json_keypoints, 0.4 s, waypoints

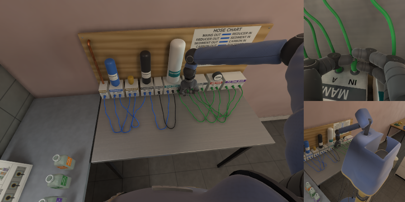R 796 -406 89, 14 -21 -97, 20 96 -18, 1, tips 0 -15 158, 15 4 160, -15 15 161. Base. Head -9 51. Camera 133 -20 890, 62 -9 -78, -16 -99 0
{"arm": {"points": [779.6, -380.9, 205.5, 793.8, -416.5, 91.2, 798.2, -395.8, 87.4], "thumb": [0.0, -14.6, 158.4], "index": [15.2, 3.9, 160.1], "middle": [-15.2, 14.9, 161.0]}, "base": [0.0, 0.0, 0.000], "head": [-0.157, 0.891]}

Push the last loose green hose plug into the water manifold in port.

{"arm": {"points": [784.0, -379.6, 207.6, 798.2, -414.4, 93.2, 802.3, -395.2, 89.6], "thumb": [0.0, 1.9, 148.0], "index": [15.2, -9.6, 151.6], "middle": [-15.2, -0.9, 152.6]}, "head": [-0.156, 0.891]}
